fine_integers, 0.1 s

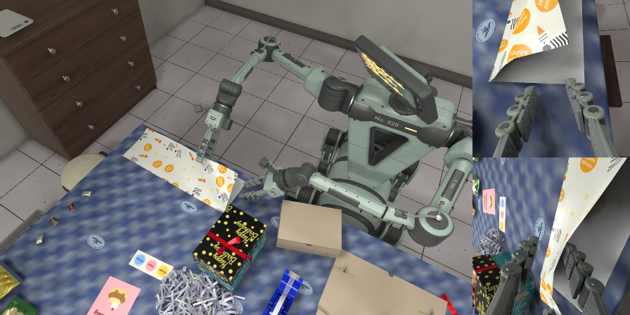R 436 -526 105, 72 -4 -70, -69 4 -72, 36. L 441 -354 28, 11 -68 -72, -99 -16 1, 40. Camera 974 -117 972, -54 -28 -79, -47 88 1
43551,-52562,10466,-17031,18060,-7615,3602,44092,-35379,2806,19359,-16386,7695,4002

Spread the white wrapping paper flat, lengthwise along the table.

43684,-52608,10666,-17030,18060,-7616,3904,44104,-35832,2806,19361,-16385,7698,4000
